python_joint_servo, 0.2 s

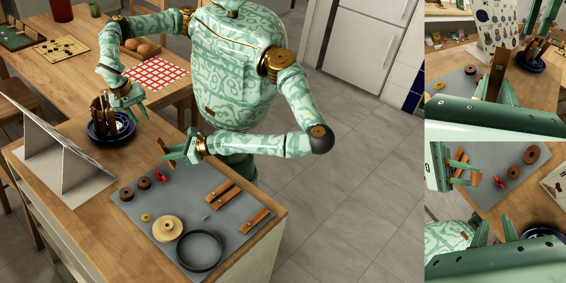R joints 103 13 -94 71 153 -106 30, 481 -5 230, -28 24 -93, 82 -44 -36, 30. L joints 70 64 -89 123 -143 16 25, 471 126 151, 53 -74 -41, -81 -59 0, 27. Torso joints 377. Base. Camera 1035 870 1033, -54 -52 -66, -71 70 4
right.servo_j([1.803, 0.225, -1.644, 1.237, 2.668, -1.845, 0.520])
right.gripper.move(0.030)
left.servo_j([1.223, 1.118, -1.559, 2.143, -2.490, 0.281, 0.444])
left.gripper.move(0.027)
torso.move(0.377)
base.move(0.000, 0.000, 0.000)

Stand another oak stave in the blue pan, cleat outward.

right.servo_j([1.789, 0.136, -1.642, 1.148, 2.645, -1.770, 0.645])
left.servo_j([1.222, 1.119, -1.559, 2.142, -2.489, 0.279, 0.444])
left.gripper.move(0.000)
